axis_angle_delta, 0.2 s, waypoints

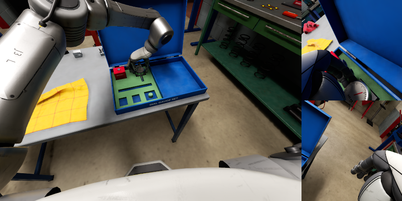R 467 -487 1218, 0 0 -100, 100 0 0, 104, tips 9 -10 133, 25 112 135, 7 113 135, -11 113 131. L 643 -19 854, 2 0 -100, -11 -99 0, 53, tips 13 -15 134, 26 -84 136, 7 -83 136, -11 -46 60. Base. Head -8 54. Camera 127 -13 1270, 58 -8 -81, -14 -99 0

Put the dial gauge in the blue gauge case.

right position: 0.0 0.1 0.0; rotation: -0.69 -0.73 0.00 0.1; thumb: 0.0 0.0 0.0
left position: 0.0 0.0 0.0; rotation: 0.03 1.00 0.00 0.4; gripper: 5.7; thumb: 0.0 0.2 0.0; index: 0.0 -0.3 0.0; middle: 0.0 -0.3 0.0; ring: 0.0 0.0 0.0
base: 0.0 0.0 0.0
head: -0.1 -0.1
